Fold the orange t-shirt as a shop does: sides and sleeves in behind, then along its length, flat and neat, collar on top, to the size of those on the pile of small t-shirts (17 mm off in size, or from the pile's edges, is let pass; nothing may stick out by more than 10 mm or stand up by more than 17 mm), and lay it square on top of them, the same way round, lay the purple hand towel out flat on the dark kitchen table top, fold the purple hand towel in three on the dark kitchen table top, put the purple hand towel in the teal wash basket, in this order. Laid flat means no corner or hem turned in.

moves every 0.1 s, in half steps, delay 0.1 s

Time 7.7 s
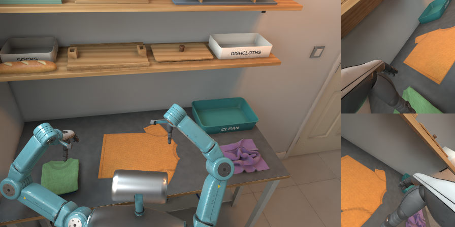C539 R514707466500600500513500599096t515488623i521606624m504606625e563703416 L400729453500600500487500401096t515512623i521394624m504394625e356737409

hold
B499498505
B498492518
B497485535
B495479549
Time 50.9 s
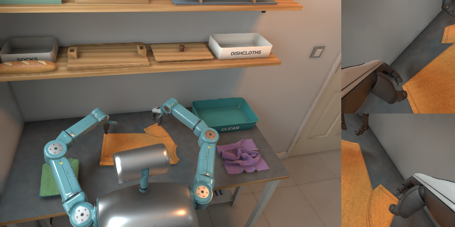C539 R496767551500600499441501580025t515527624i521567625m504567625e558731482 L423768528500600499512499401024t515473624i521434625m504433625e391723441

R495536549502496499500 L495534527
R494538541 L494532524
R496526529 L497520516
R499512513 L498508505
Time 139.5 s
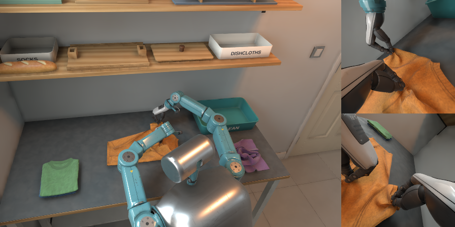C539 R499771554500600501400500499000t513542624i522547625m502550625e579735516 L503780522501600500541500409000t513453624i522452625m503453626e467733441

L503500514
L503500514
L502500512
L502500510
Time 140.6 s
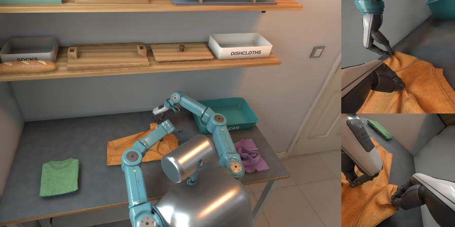C539 R499771554500600501400500499000t513542624i522547625m502550625e579735516 L504780525501600500541500409000t513453624i522452625m503453626e471734442

L508500505
L508502505500498500500
L508502505500496500500
L507500506
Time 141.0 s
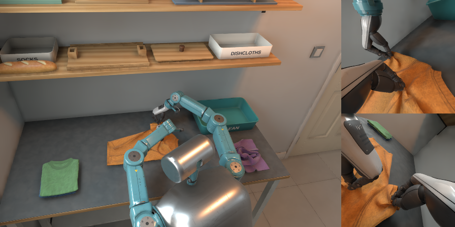C539 R499771554500600501400500499000t513542624i522547625m502550625e579735516 L505780526501600500542500409000t513453624i522452625m503453626e473734443

L508500505501498502500
hold
L503500501
hold
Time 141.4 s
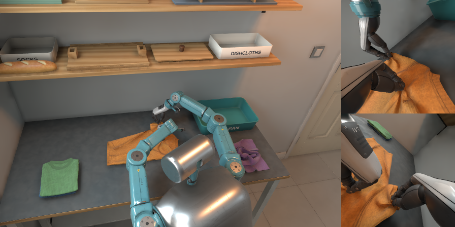C539 R499771554500600501400500499000t513542624i522547625m502550625e579735516 L507781527500600500544500410000t513453624i522452625m503453626e476734444

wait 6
L500502500t505471486i497519490m502509494
L500504500t503491495i499504497m501497498
L499504503t502514500i500489500m500486500
L498502505i500486501m500485500
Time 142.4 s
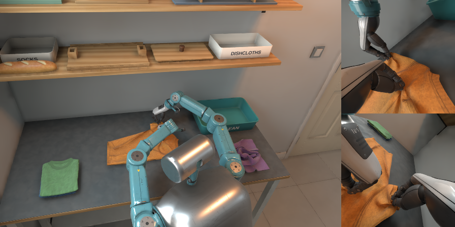C539 R499771554500600501400500499000t513542624i522547625m502550625e579735516 L507781528500600500544500410000t514454623i522447625m504447625e476735444

L498502505t501522501i499488500m501484500
L500500504t500512500i499492500m501492500
L498500505t500505500m500498500
L498498505
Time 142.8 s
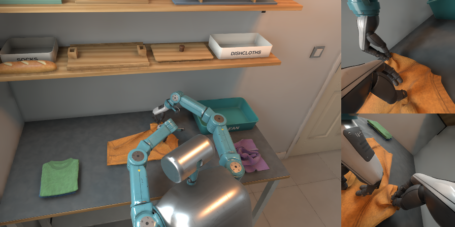C539 R499771554500600501400500499000t513542624i522547625m502550625e579735516 L506781529500600500544500410024t515473624i521435625m504433625e477735444

L496492506m500501500
L498488505
L499492503
hold
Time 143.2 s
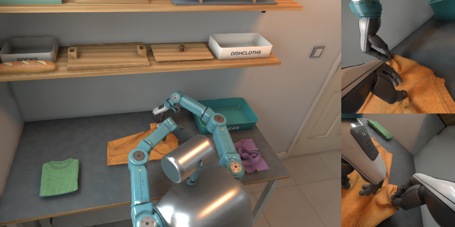C539 R499771554500600501400500499000t513542624i522547625m502550625e579735516 L506780530500600500544500410023t515472624i521434625m504434625e478734444

hold
L501484497
L500470494
L500468489500498500500
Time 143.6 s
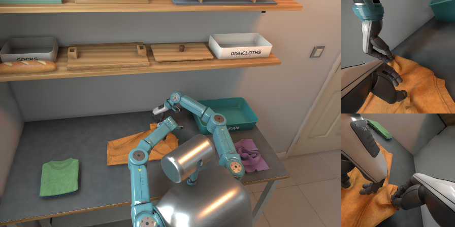C539 R499771554500600500400500499000t513542624i522547625m502550625e579735516 L506776529500600500544500410023t515472624i521434625m504434625e478733444

L501476485500496500500
L501480480500494500500
L502482476500494500500e485480493
L502488482
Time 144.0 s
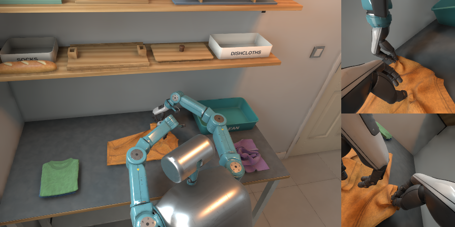C539 R499771554500600500400500499000t513542624i522547625m502550625e579735516 L506772526500600501547500412023t515472624i521434625m504434625e476730443

L500496494
hold
hold
hold
hold
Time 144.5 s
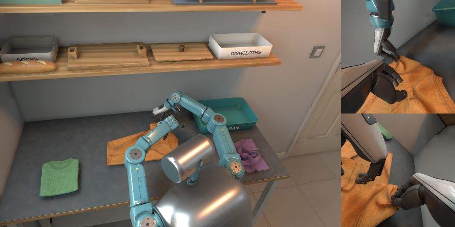C539 R499771554500600501400500499000t513542624i522547625m502550625e579735516 L506771524500600500547500412023t515472624i521434625m504434625e475728442

L502494482500496500500
L502490465500494500500
L501488457500494500500
L503492456497494499500
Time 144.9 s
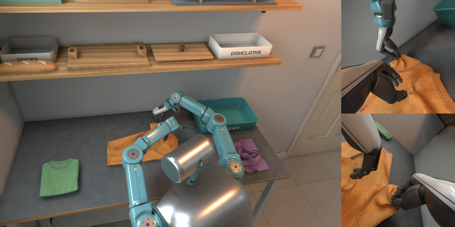C539 R499771554500600501400500499000t513542624i522547625m502550625e579735516 L507769518500600501550501414023t515472624i521434625m504434625e470727441

L503496456498494501500
L504498458500496500500
L503498473
hold
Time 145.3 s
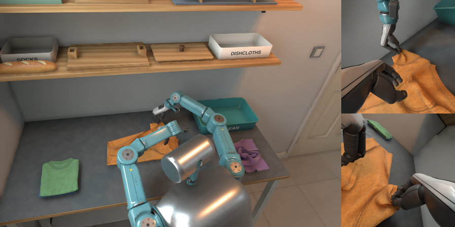C539 R499771554500600500400500499000t513542624i522547625m502550625e579735516 L507769510501600501553500415023t515472624i521434625m504434625e466725439

L500500500
hold
Lt500497500i500503500m500503500
L497502510500502500500t500496499i500503499m500501499
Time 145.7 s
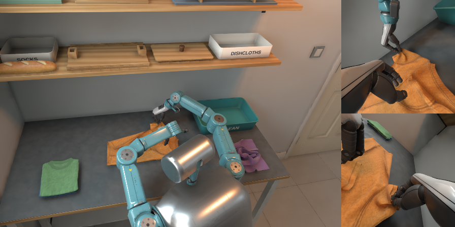C539 R499771554500600500400500499000t513542624i522547625m502550625e579735516 L507769510501600500553500415022t515472624i521435625m504435625e466725439

L494502519500504500500t501486496i500509497m500505498
L494504524500506500500t500499500i500501500m500501500e508500504
L494506525500508500500t501491497i500506498m500504499e508500504
L493510526500508500500t502482493i499512496m500507498
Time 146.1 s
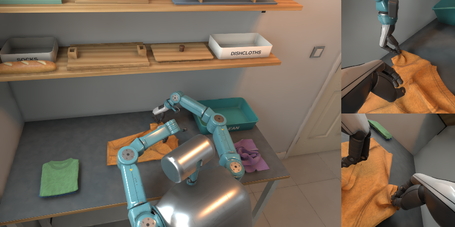C539 R499771554500600501400500499000t513542624i522547625m502550625e579735516 L506769514501600500550500413011t516465623i521440624m504438624e467726439

L492514524500510500500t500502501i500499501m500499501
L492516524500510500500t500498500i500501500m500501500
L493518522500508500500t499512504i501493502m500496502
L494520519500506500500
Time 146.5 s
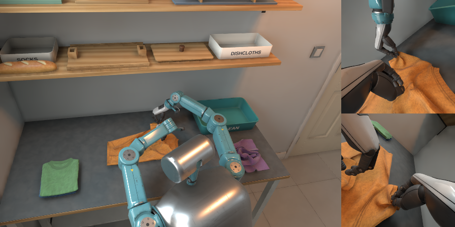C539 R499771554500600501400500499000t513542624i522547625m502550625e579735516 L504773520501600500543499410003t516460622i521443624m504440624e468729441

L494524517502506499500i500495502
L494528513
L496532508
L500532504
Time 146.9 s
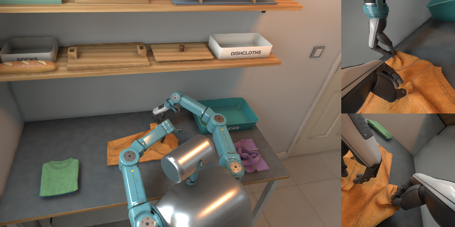C539 R499771554500600501400500499000t513542624i522547625m502550625e579735516 L503778523501600500541500409015t515468624i521438625m504438625e468732441

L501526502
L500516500
hold
hold
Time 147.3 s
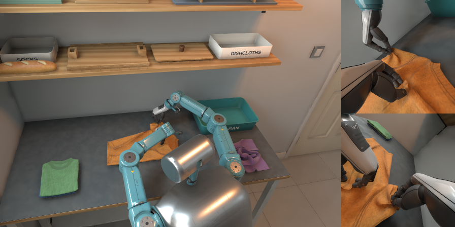C539 R499771554500600500400500499000t513542624i522547625m502550625e579735516 L504783523501600500541500409015t515468624i521438626m504438625e468735442

hold
Lt500495500i500505500m500505500
L501500497
L500500496t500495500i500506500m500505500
L500500496t500496500i500506500m500505500
L501500497t500496500i500506500m500505500
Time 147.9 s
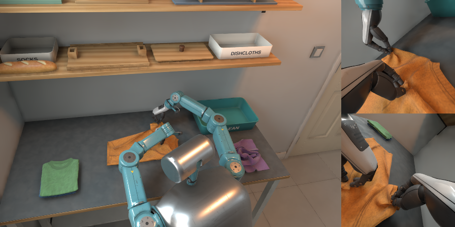C539 R499771554500600500400500499000t513542624i522547625m502550625e579735516 L504782522501600500541500409005t516464624i521443626m504443626e467735441

L503500497t500495500i500507499m500506500
Lt500495500i500508498m500506500
Lt500493499m500506499
Lt500491497i499507498m500503498
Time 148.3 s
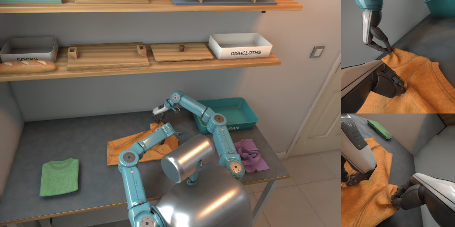C539 R499771554500600501400500499000t513542624i522547625m502550625e579735516 L504782522501600500541500409000t515462626i522448626m504449626e467735441

Lt502477491i498515494m501507496
Lt504465483i497523489m501511493
Lt505462481i497524488m501513493
hold
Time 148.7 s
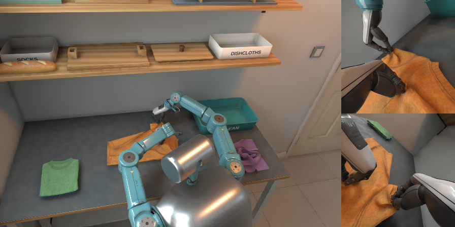C539 R499771554500600500400500499000t513542624i522547625m502550625e579735516 L504782522501600500541500409000t514459624i521454624m503449626e467735441

hold
hold
L500488500i497519489
L502476499
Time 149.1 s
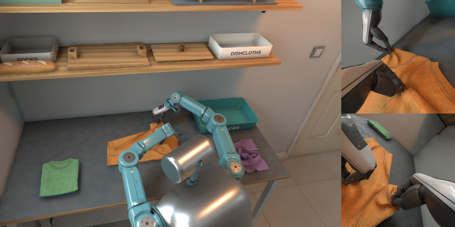C539 R499771554500600501400500499000t513542624i522547625m502550625e579735516 L504782522501600500541500409000t513458624i521456624m503449626e467735441

L501470497
L503468497e506474498
L502466495m502515492e506472498
L504464492e504478499
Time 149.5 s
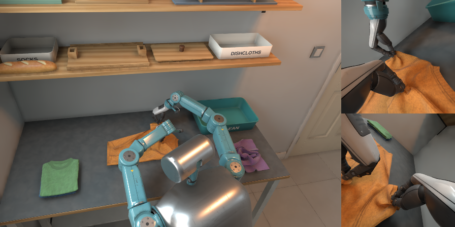C539 R499771554500600501400500499000t513542624i522547625m502550625e579735516 L504776521501600500541500409000t513457624i521456624m503449626e468731441

L502464489
L503462486
L505464483
L504466482
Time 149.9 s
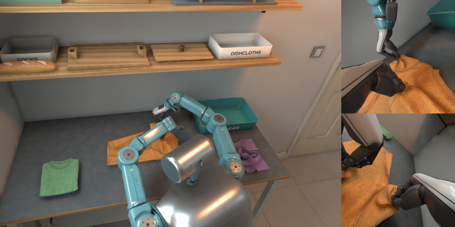C539 R499771554500600500400500499000t513542624i522547625m502550625e579735516 L505768519501600500541500409000t512457624i521456623m503449626e467727440

L505468479498500501500
L505470479
L505472479
L504476477e493472488
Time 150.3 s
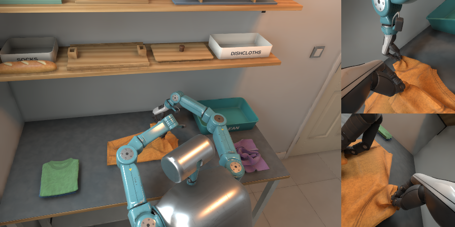C539 R499771554500600500400500499000t513542624i522547625m502550625e579735516 L506760514501600500541500409000t512457624i521456623m503449626e466722438

L504480477e495468487
L505482479e495472487
L502490489
hold
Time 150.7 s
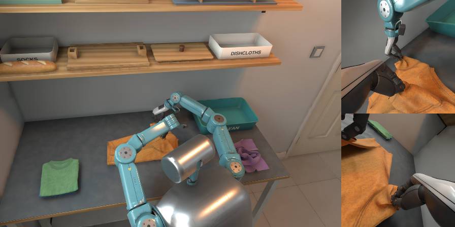C539 R499771554500600500400500499000t513542624i522547625m502550625e579735516 L507757510500600500541500409000t512457624i521456623m503449626e465717436

hold
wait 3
L497500499500496500500
L493498498500494500500
L489496498500492500500
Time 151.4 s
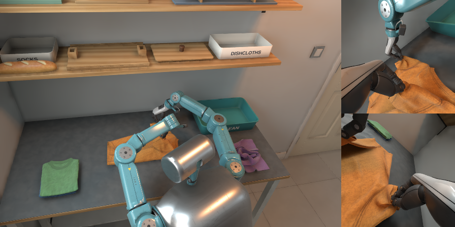C539 R499771554500600501400500499000t513542624i522547625m502550625e579735516 L507757510501600500543499410000t512456624i521456623m502449626e465716435

L487496499500490500500
L489498498500488500500
L489498498500490500500
L489498498501490502500
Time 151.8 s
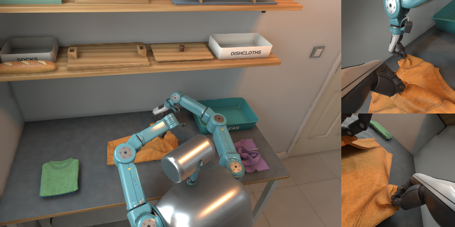C539 R499771554500600501400500499000t513542624i522547625m502550625e579735516 L505756509501600500548499412000t512456624i521456623m502449626e465716435

L490496497501492502500
L496498500500496500500
hold
hold
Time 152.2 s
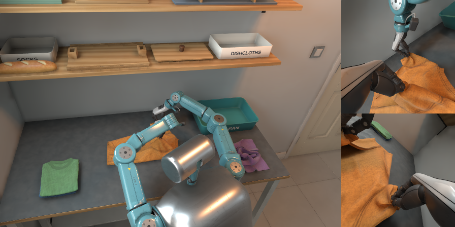C539 R499771554500600500400500499000t513542624i522547625m502550625e579735516 L503755509500600500553500415000t512456624i521456623m502449626e465715435

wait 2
L506504504500502500500
L511508507500506500500
L514512510500508500500
L514514510500508500500
